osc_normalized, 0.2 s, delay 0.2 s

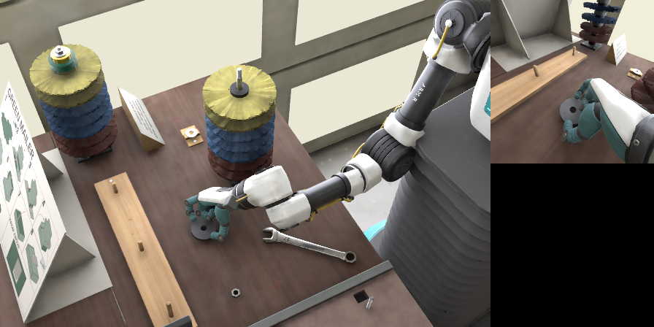R 631 -270 12, 48 13 -87, 26 -97 0, 32, tips 15 14 109, 16 79 108, 6 44 66, -10 42 59, -21 40 53. Base. Camera 942 383 1242, -32 -49 -81, -83 55 0

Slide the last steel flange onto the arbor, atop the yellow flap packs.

[-0.002, 0.049, 0.234, 0.002, 0.000, 0.161, 0.65, 0.003, 0.006, -0.003, 0.006, -0.006, 0.001, 0.000, 0.000, 0.000, 0.000, 0.006, -0.006, 0.000, 0.000, 0.000, 0.000, 0.000, 0.000]
